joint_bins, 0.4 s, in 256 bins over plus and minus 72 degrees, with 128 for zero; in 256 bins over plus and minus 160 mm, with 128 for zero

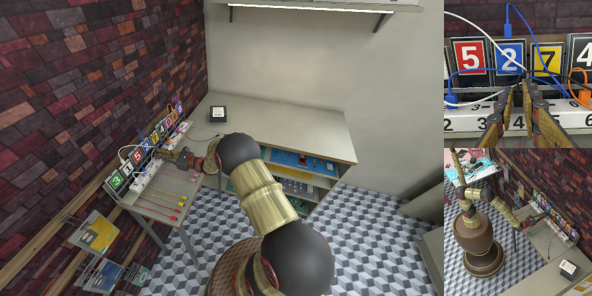R joints 11 -1 72 78 127 69 23, 715 78 110, 80 61 -2, 61 -80 1, 15. Torso joints 109. Base. Camera 44 146 762, 58 -39 -72, -56 -83 0

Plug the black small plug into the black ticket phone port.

129 127 128 129 127 128 128 57 128 128 128 128
